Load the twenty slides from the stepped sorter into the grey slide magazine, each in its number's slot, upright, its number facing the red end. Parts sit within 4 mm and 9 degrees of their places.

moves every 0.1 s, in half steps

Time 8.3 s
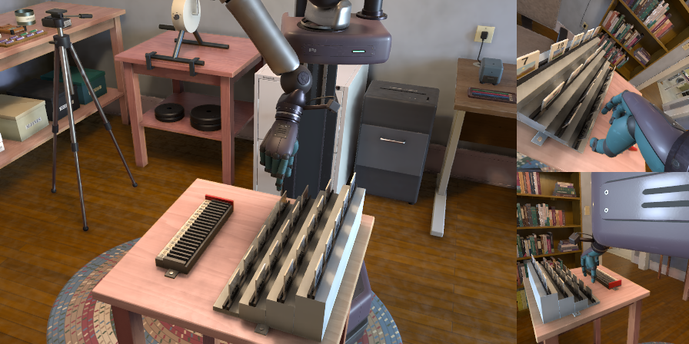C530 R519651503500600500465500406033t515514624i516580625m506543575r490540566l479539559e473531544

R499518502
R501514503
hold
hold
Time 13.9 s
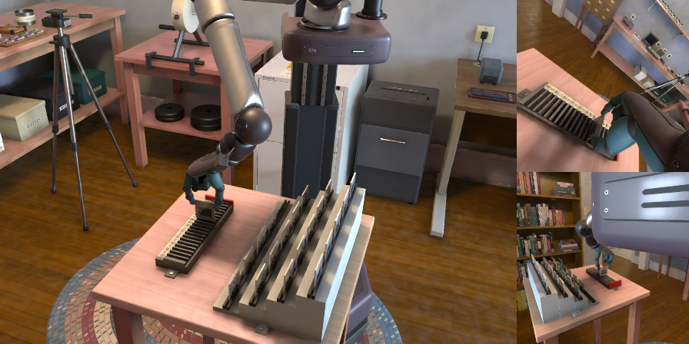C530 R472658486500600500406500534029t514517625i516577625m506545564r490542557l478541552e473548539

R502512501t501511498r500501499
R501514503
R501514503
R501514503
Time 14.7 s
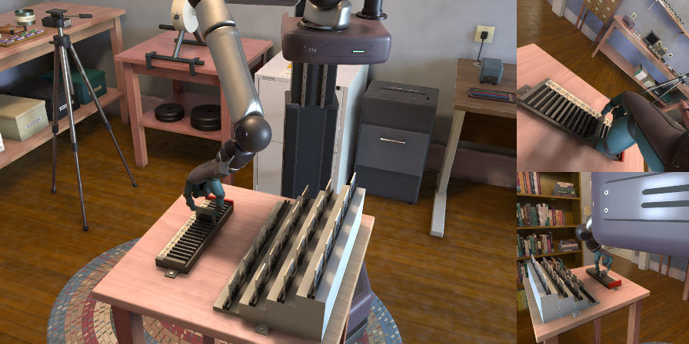C530 R472662486500600500406500534029t514518624i515577625m506545563r490543556l478541551e474551538

R501514503
R502514501
R502512501
hold
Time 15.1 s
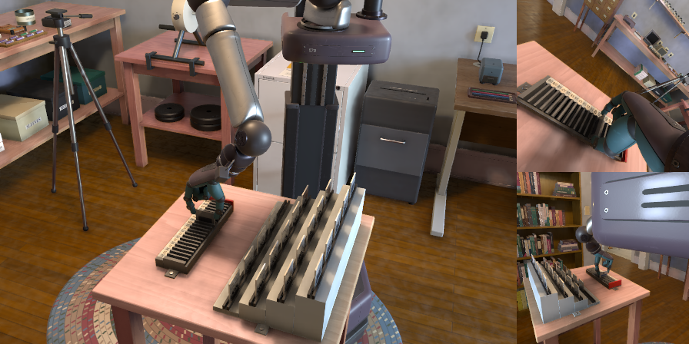C530 R472664486500600500406500534029t514518624i515577625m506545563r490543556l478541551e474553537

hold
R501502503t501510499i501490499
R501500503t500504500i500495500
R501490503t500499500i500501500
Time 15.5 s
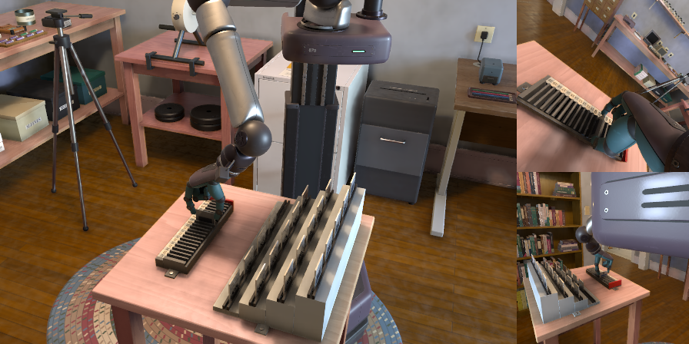C530 R473664486500600500406500534030t514517624i515577626m506545563r490543556l478541551e474553537

R502480501500498500500t500498500i500503500
R511464500500488500500t500497500i500503500e492472514
R523454501500476500500i500502500e494456515
R541454500500454500500t500498500m500499502r500499502l500500501e496446516
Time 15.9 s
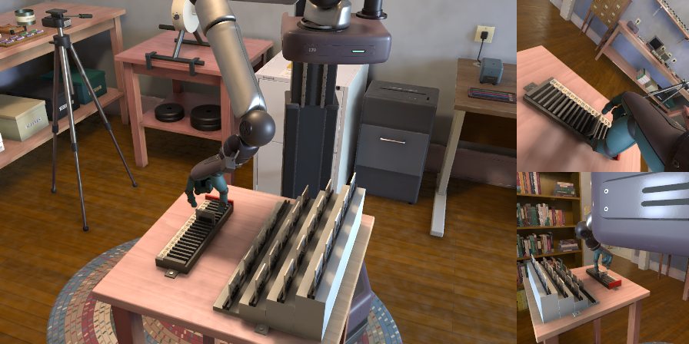C530 R475658486500600500403500526034t514514624i515580626m506545563r490543556l478541551e473549539

R557462498500436500500m500499505r500498504l501499504
R572478498500420500500t501499500m500498507r500499503l500499503
R583490498500410500500m500499507r500499506l501497504e504454506
R588498498500402500500m500500506r500499505l501499503e505464504
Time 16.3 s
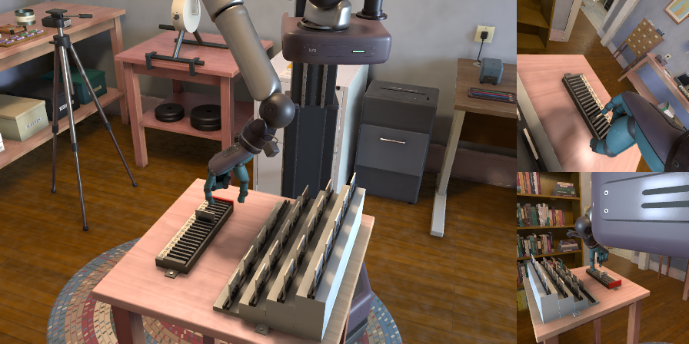C530 R487654485500600500402500478034t515513624i515581626m506543571r490541562l478539556e474540540

R590500499500400500500r500499505l501499503e501470509
R588502498498402499500r500500502
R582502500498408499500r500500502l500500502
R574502501498418499500
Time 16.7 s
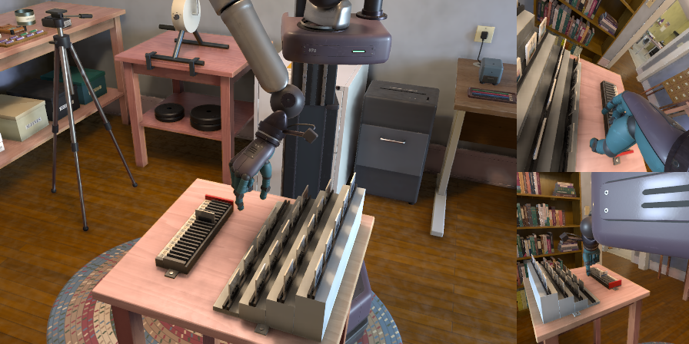C530 R502654485500600500430500428034t515513624i515581626m506544574r490540566l478539559e474536540

R564500499500428500500e502482505
R552502500500442500500
R541502500500454500500
R528504501499468497500
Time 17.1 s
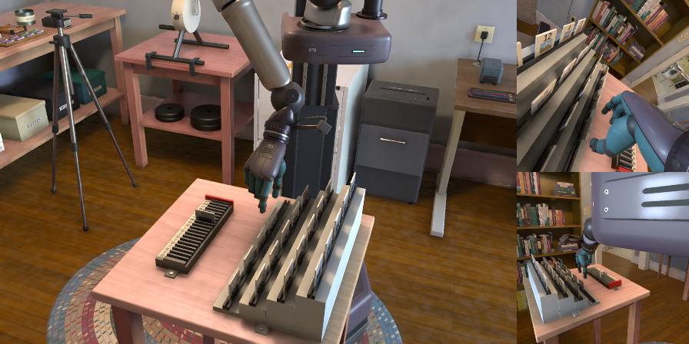C530 R510654484499600500459500409034t515513624i515581626m506544574r490540566l478539559e475534541

R519508502499480497500
R510510502500490500500
R504510502500496500500
R502508501
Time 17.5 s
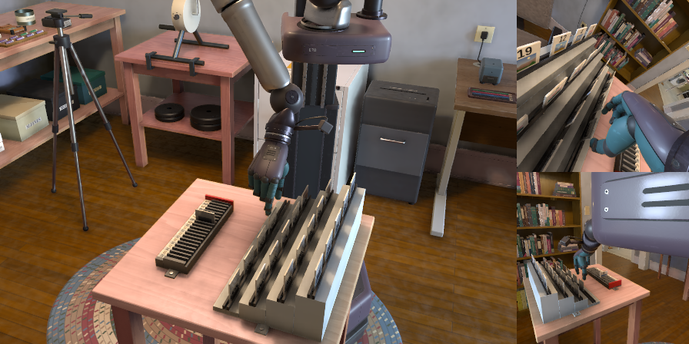C530 R512656484500600500465500406034t515513624i515581626m506544574r490540566l478539559e474534541

hold
hold
hold
R499510502
R501520503
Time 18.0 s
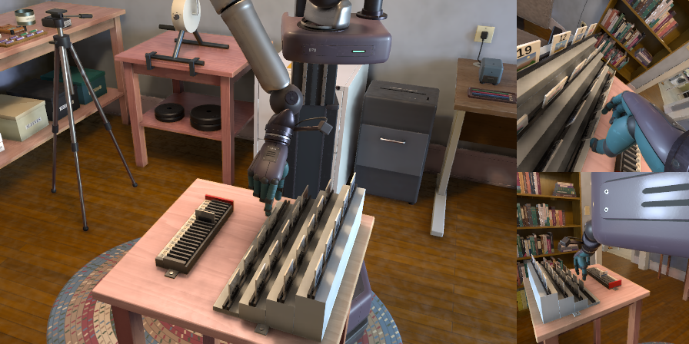C530 R512656484500600500465500406034t515513624i515581626m506544574r490540566l478539559e474535541

R501532503
R502536501e491534501
R501534503e494532499
R499524502t500505500i500495500
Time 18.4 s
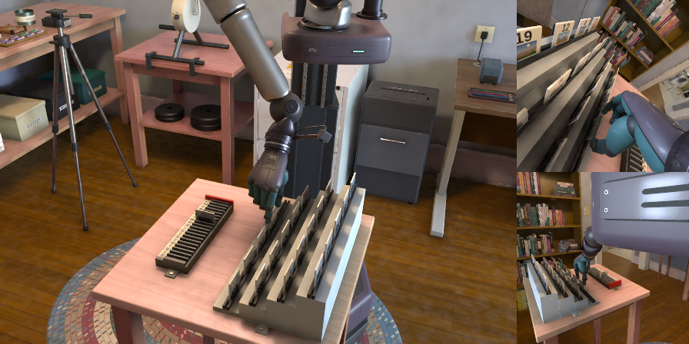C530 R512662485500600500465500406034t515513624i515581626m506544574r490540566l478539559e473541540

hold
Rt500505500i500495500
Rt500501500i500498500
R501500503t500505499i501494499m500500499r500500498l501500499
R498490499500502500500t500506499i501493499m500500497r500500497l501500497
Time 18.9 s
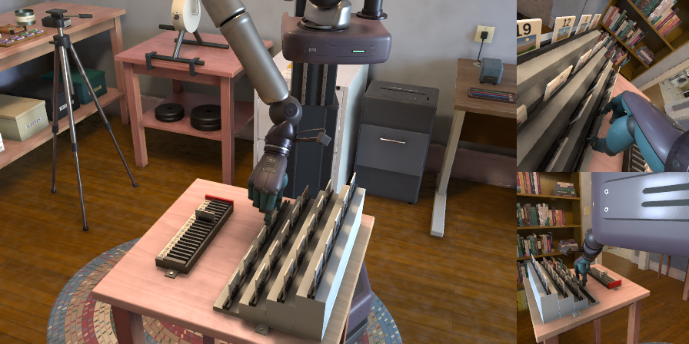C530 R512663484500600500465500406030t515516624i515577626m506544574r490540566l479539559e473542540

R491476496500508500500t500507499i500492499
R470456483500526500500i500493499m500500497r500500497l501500497
R446442468500546500500m500500497r500500497e515442500
R421442451500570500500m500500497l500501498e521446492
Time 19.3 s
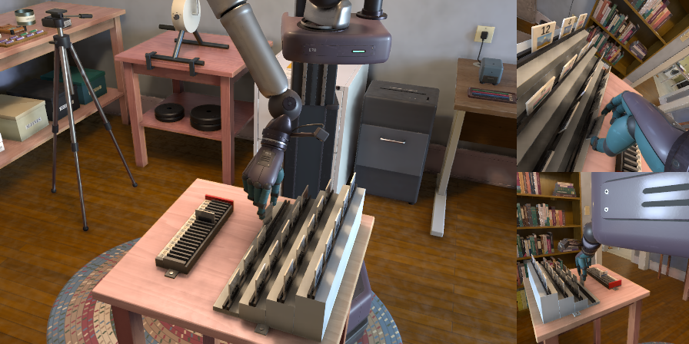C530 R508657482500600500453500412029t515516624i515576625m506544570r490540562l479539555e475536540

R401450441500588500500m500500497r500500497e525462482
R387468433499600502500e526490470
R380484429499604502500m500500498r500501498l500501499e522518464
R380496429500606500500e520542458
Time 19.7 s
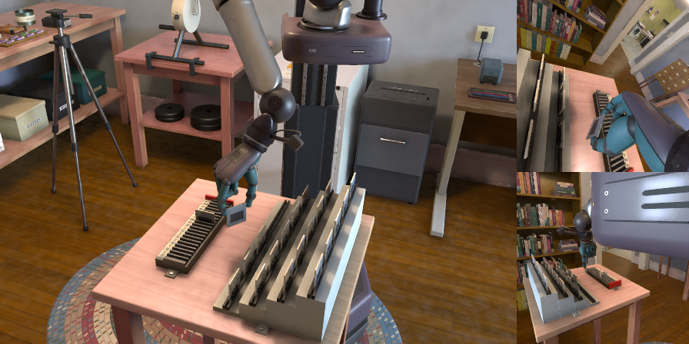C530 R489650470500600500413500450029t515516624i515576625m506544567r490540559l479540554e478534536

R386500432500602500500
R396502438502594501500
R408502446502584501500
R423504456500570500500
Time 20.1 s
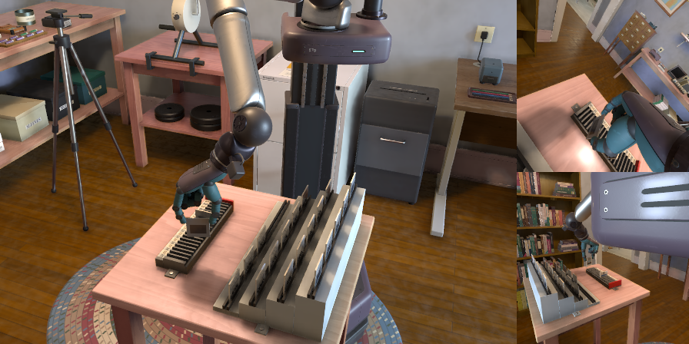C530 R470650459500600500400500506029t515516624i515576625m506544566r490541559l479541553e483544528

R438510467500554500500
R457524478499538502500
R473536486499524502500
R487540495499512502500
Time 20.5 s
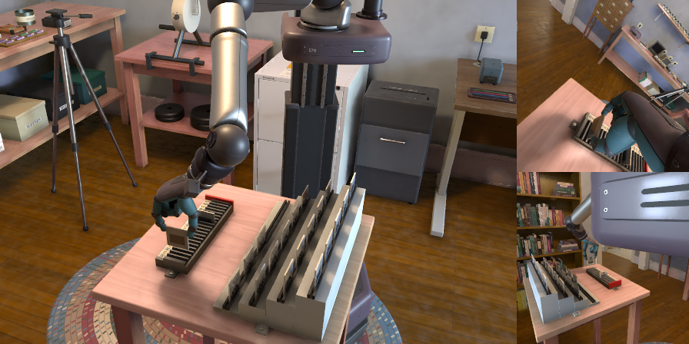C530 R461653454501600500405500532029t515516624i515576625m506544566r490541559l479541553e488555522

R494534499
R499522502
hold
hold
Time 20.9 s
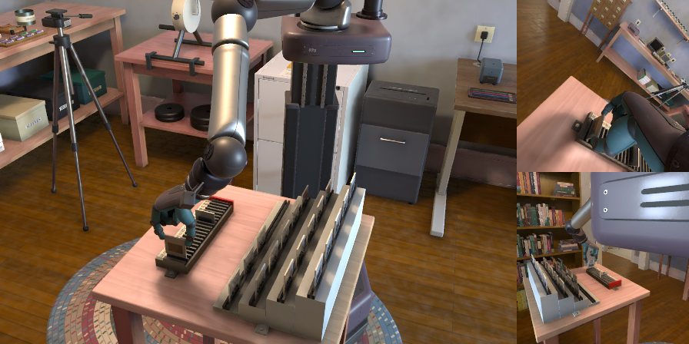C530 R460658453500600500406500534029t515516624i515576625m506544566r490541559l479541553e489559521

R502502501
hold
Rt500509499i501492499r500501499l500500499
R500502500t501511499i502490499m500501498
R500504500r500501498l500501498
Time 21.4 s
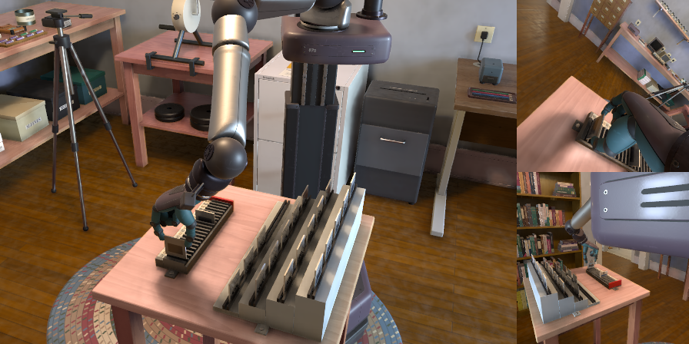C530 R460658453500600500406500534029t515517624i515576625m506545565r490542558l478541552e489559521

R502508501t501512498i501489498m500501498
R501512503r499501498
R501514503m500500499
R501514503
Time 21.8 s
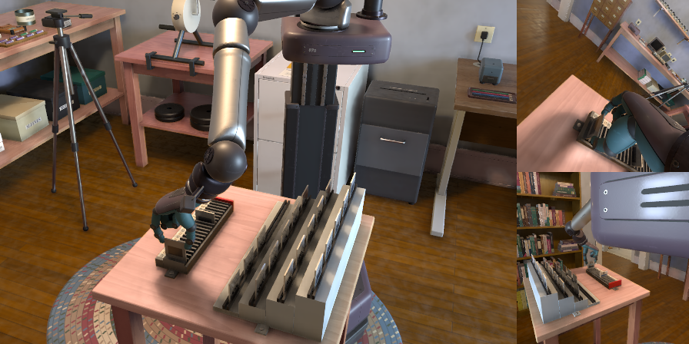C530 R460660453500600500406500534029t515517624i515576625m506545563r490543556l478542551e490561521

R502514501
R502516501
R501516503
R501516503
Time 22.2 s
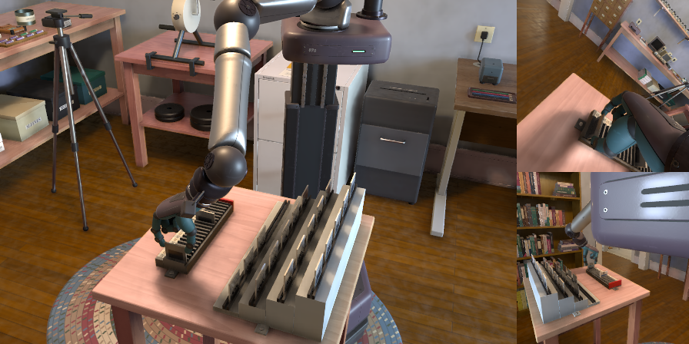C530 R460663453500600500406500534029t515517624i515576625m506545563r490543556l478542551e490563520

R501514503
R502514501
R502510501
hold
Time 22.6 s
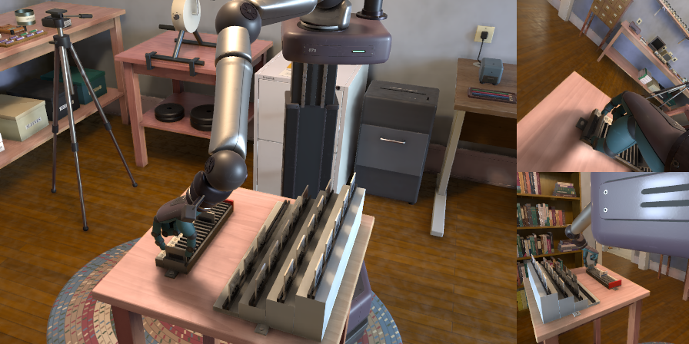C530 R460665453500600500406500534029t515517624i515576625m506545563r490543556l478542551e491564520

hold
Rt501510499i501490499
R501500503t500504500i500495500
R501490503t500499500i500501500
R501478503t500497500i500502500
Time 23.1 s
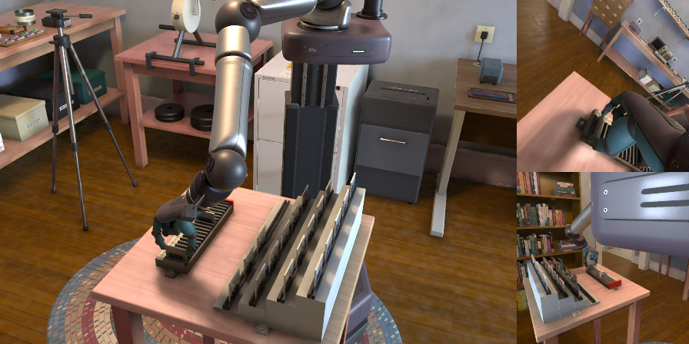C530 R460664453500600500406500534031t515516624i515578625m506545563r490543556l478542551e491564520

R511462505500490500500t500497500i500503500
R525452508500476500500
R546454515500454500500m500499502r500499502l500499501
R565462521500436500500m500499506r501497503l501498503e462416538
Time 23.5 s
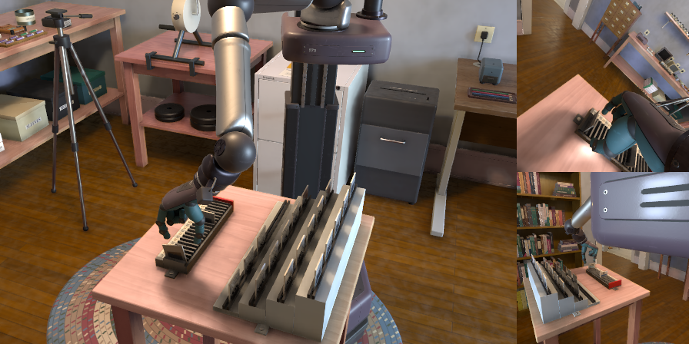C530 R465656454500600500402500517034t515513624i515580625m506544564r490542557l478541552e487555522

R584478527500418500500m500498507r500498506l501498506
R594490529500408500500m500499507r500499504
R601498532500402500500m500500505r500500503
R603502533501400498500r500500502l500500502
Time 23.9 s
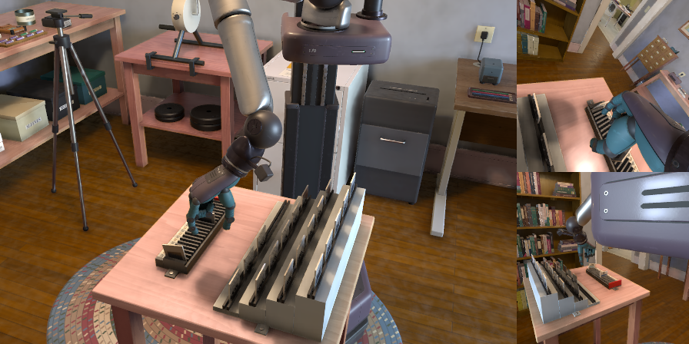C530 R481654459499600500407499463034t515513624i515580625m506543573r490540562l479540557e482542528

R601502532501404498500m500501502r500500502l500500502e482456532
R593502531501408498500r500500502
R584500527499418497500m500500501r500500502
R574502525498428499500r500500502l501500501
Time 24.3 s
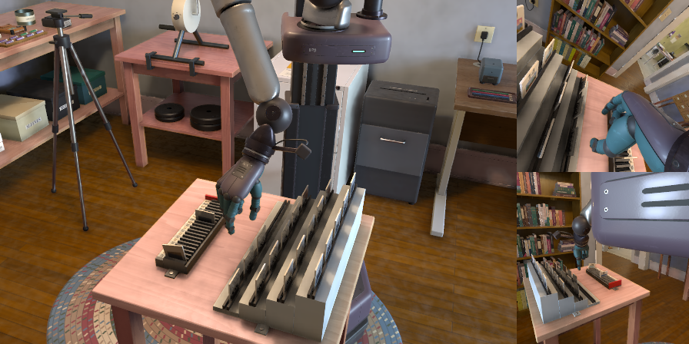C530 R497654464500600500439500421034t515513624i515580625m506544574r490540565l478540559e480535533

R561502520500440500500e490486518
R548502516500454500500
R533504510500468500500
R521508507501480498500
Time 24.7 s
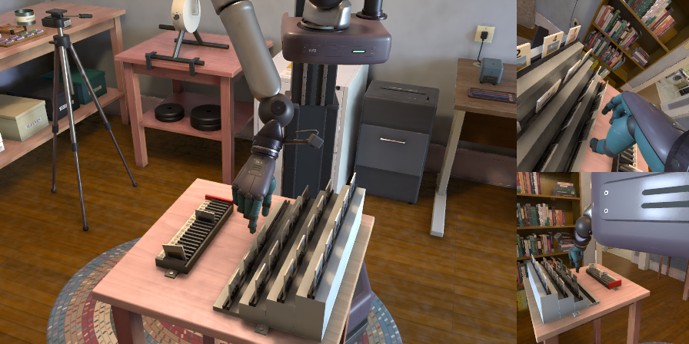C530 R505654466499600500462500407034t515513624i515580625m506544574r490540566l479539560e478534535

R511510505
R505510504498496499500
R501508503
hold
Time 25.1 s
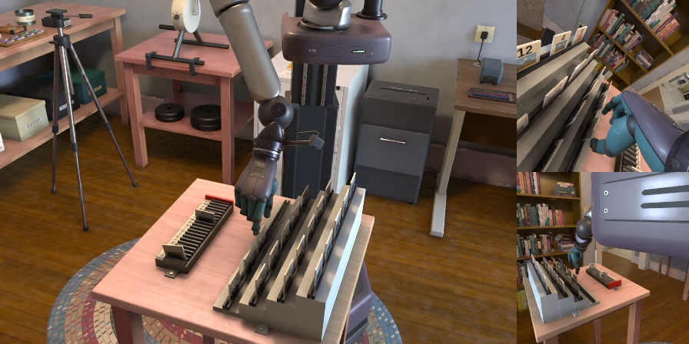C530 R506656466500600500465500406034t515513624i515580625m506544574r490540566l479539560e478536536

R500502500500500500500
hold
hold
R501510503
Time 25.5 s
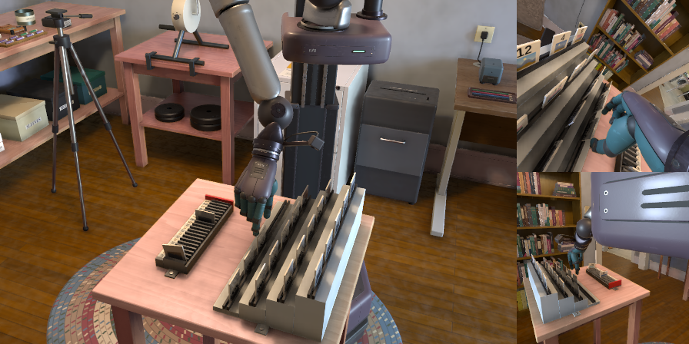C530 R506656466500600500465500406034t515513624i515580625m506544574r490540566l479539560e478536536

R501520503
R501532503
R501536503
R501532503
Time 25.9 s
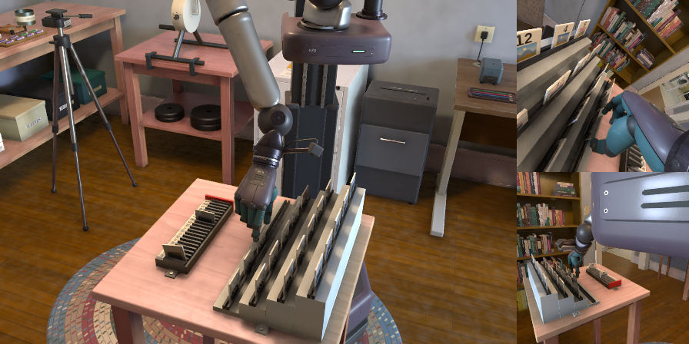C530 R505661466500600500465500406034t515513624i515580625m506544574r490540566l479539560e477540535

R499524502t500505500i500495500
hold
Rt500505500i500495500
Rt500502500i501497500
R501500503t500506499i501493499m500500498r500500498l500500498
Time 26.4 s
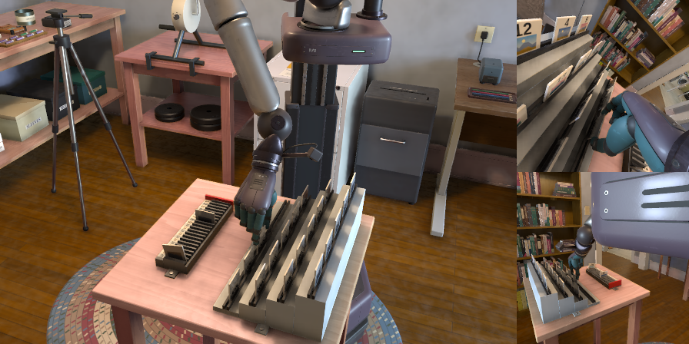C530 R505663466500600500465500406030t515516624i515577626m506543574r490540566l479539559e477542534

R499490502500502500500m500500497r500500497e498488506
R494476504500508500500t501507499i501493499m500500497l500500497
R481456509500526500500m500500497r500500497
R466444514500546500500m500500497r500500497l501500498
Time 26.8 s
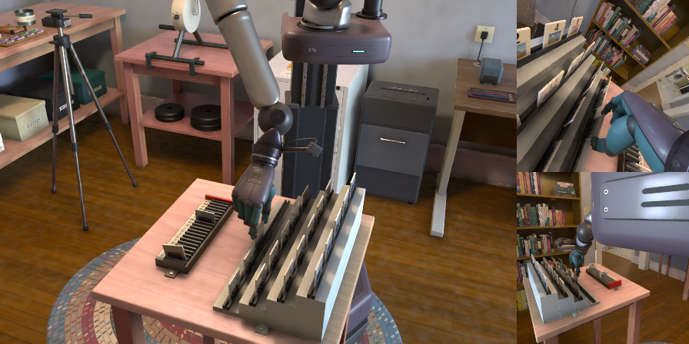C530 R503658467500600500457500410029t515516624i515576625m506544570r490540562l479540556e477539535

R446442519500568500500m500500497l501501498e507450509
R433450524500584500500m500500497r500501497l500501498e505462509
R423468528500596500500e503484503
R420484529500602500500m500501498l500501498e505502493
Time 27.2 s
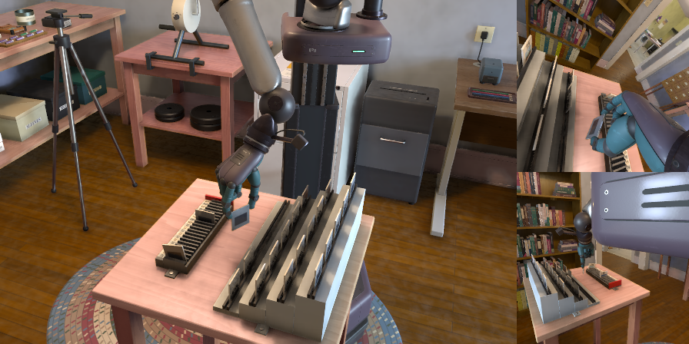C530 R492650471501600499419500441029t515516624i515576625m506544567r490541559l478541554e478533537

R418496528502604501500e501516492
R421500527502602501500e499522493
R427502528502594501500
R435502525502584501500
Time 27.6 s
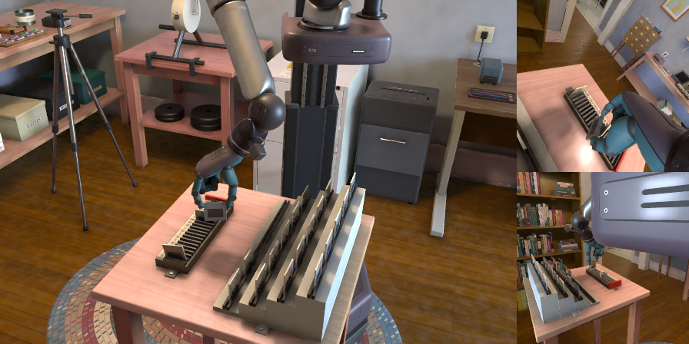C530 R478650475500600500400500497030t515516624i515576625m506545566r490541559l479541553e477537536

R446506520502570501500
R455512518500558500500
R469526513500542500500
R479538508500528500500
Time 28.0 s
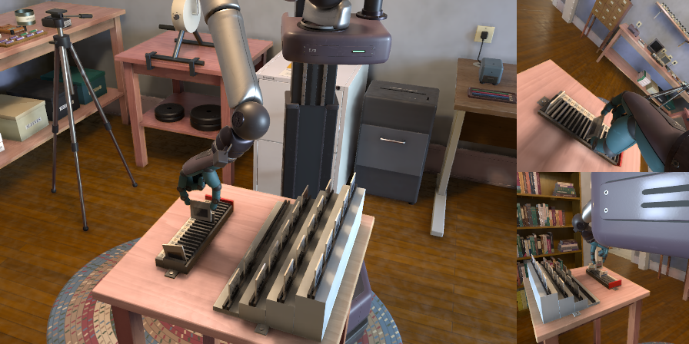C530 R470652478501600500405501530030t515516624i515576625m506545566r490541559l479541553e477541535

R489540506501516503500
R497536503
R499522502
hold
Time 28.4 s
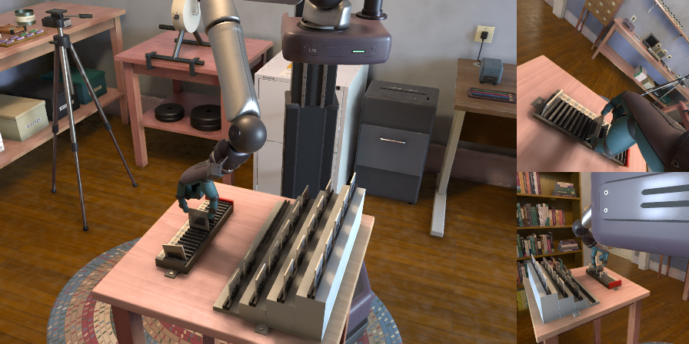C530 R469658478500600500406500535030t515516624i515576625m506545566r490541559l479541553e478547533

hold
hold
Rt501509499i500492499m500500499r500501499
R501502503t501511499i500490499m500500498l500500499
R501504503r500501498
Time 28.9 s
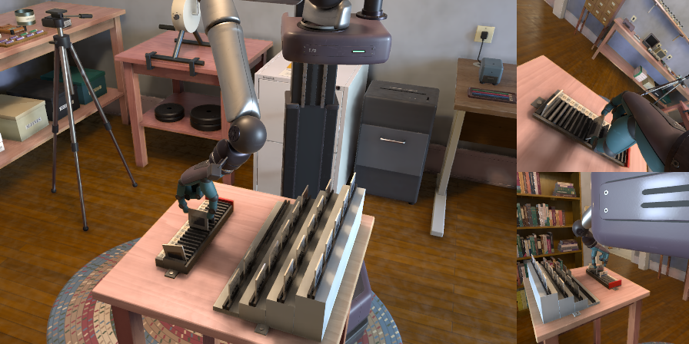C530 R469658478500600500406500535029t516517624i515576625m506545565r490542558l478541552e478547533

R501508503t501512499i501489499m500500498l500500499
R501512503i502488498r499501498
R502514501l500501499
R502516501t500511498
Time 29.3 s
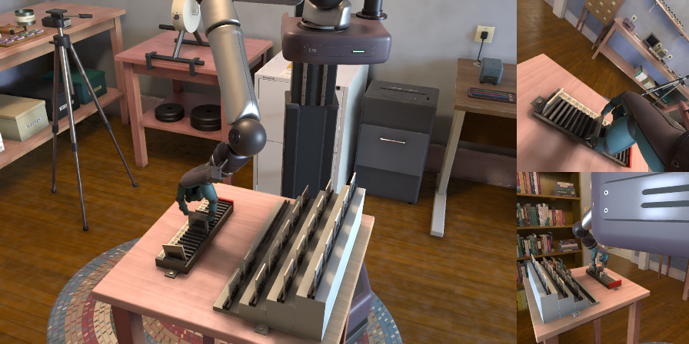C530 R469660478500600500406500535029t516517625i515576625m506545563r490543556l478542551e478548532

R501516503
R501516503
R501514503e496512505
R502514501e497514503
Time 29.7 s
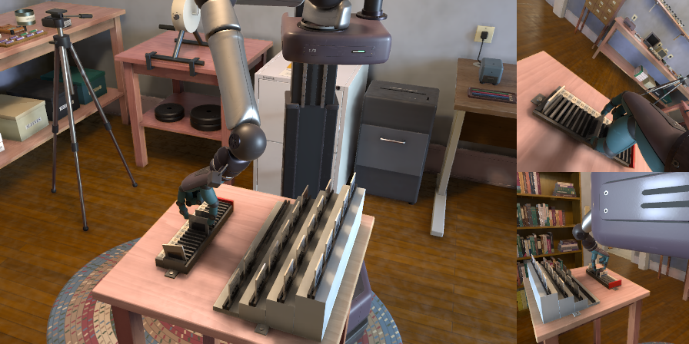C530 R469662478500600500406500535029t515516624i515576625m506545563r490543556l478542551e478550532

R501514503e497512503
R501516503e500508500
R502512501498500499500e500504500
Re500502500
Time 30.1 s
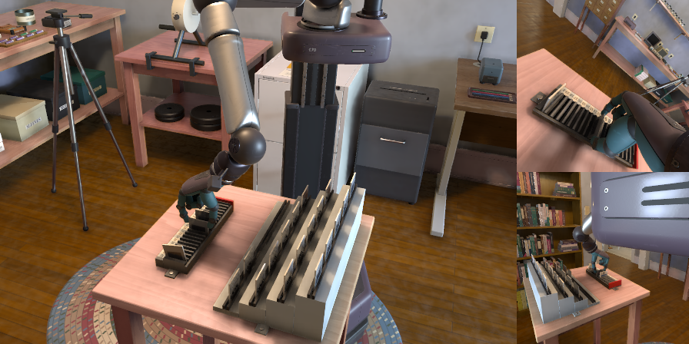C530 R469665478500600500406500535029t515517624i515576625m506545563r490543556l478542551e478553532

hold
R501502503
hold
Rt501509499i500491499
Rt500503500i500497500
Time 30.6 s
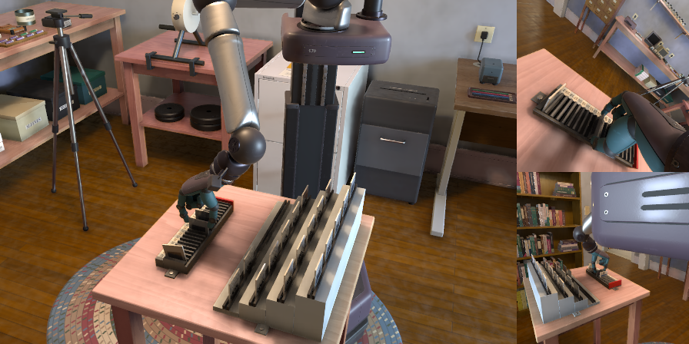C530 R469665478500600500406500535029t515517624i515576625m506545563r490543556l478542551e478553532

R502498501t500499500i500501500
R502490501t500497500i501503500
R502480501500498500500t500497500i500503500
R507466494500490500500i500502500
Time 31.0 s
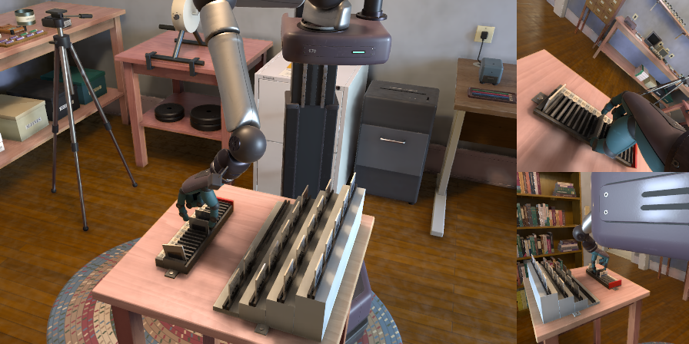C530 R470663478500600500406500534033t515514624i515579626m506545563r490543556l478542551e478551532

R514456487500478500500m500499503r500499502l500499501
R529454473500456500500m500500506r501497503l501498504
R541462461500438500500m500500506r500498506l500499503
R554476449500420500500m500500506r500499504l501498505
